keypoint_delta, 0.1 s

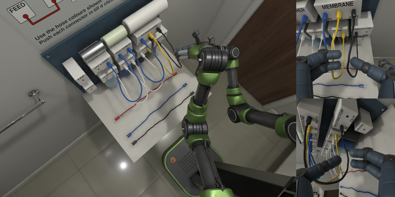R 233 769 509, -94 29 19, 34 86 37, 14, tips 0 -16 129, 12 15 131, -12 16 130. L 158 638 423, -55 68 48, 77 20 60, 15, tips 0 17 129, 12 -16 131, -12 -15 130. Base. Camera 991, 2 96 29, 100 -2 0

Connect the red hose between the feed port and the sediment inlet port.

R525503451509519531518515530t500501499i500500499m500500500 L512528448484494494485496480t500500500i500500500m500500500 B500500500
